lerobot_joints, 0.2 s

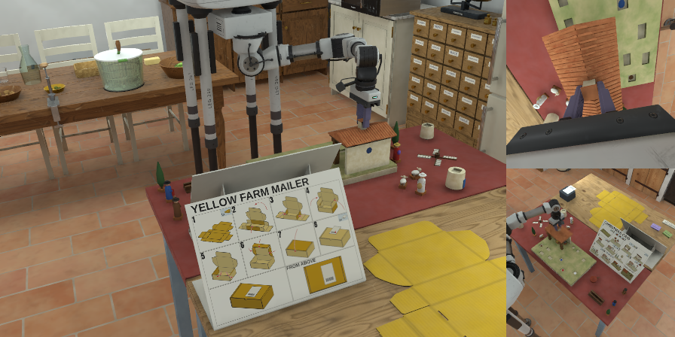R joints -67 96 82 92 83 98 65, 744 185 187, -2 0 -100, -100 3 2, 26. Torso joints 632. Base. Camera 2059 -751 847, -82 33 -46, 40 92 -5
{"j1.pos": -66.7, "j2.pos": 96.5, "j3.pos": 82.0, "j4.pos": 92.4, "j5.pos": 82.6, "j6.pos": 98.4, "j7.pos": 65.0, "grip.pos": 23, "t1.pos": 632.2, "forward.pos": 0.0, "left.pos": 0.0, "turn_left.pos": 0.0}

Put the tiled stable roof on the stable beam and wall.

{"j1.pos": -67.3, "j2.pos": 96.1, "j3.pos": 81.9, "j4.pos": 93.2, "j5.pos": 83.0, "j6.pos": 97.7, "j7.pos": 64.9, "grip.pos": 0, "t1.pos": 632.2, "forward.pos": 0.1, "left.pos": 0.1, "turn_left.pos": 0.0}
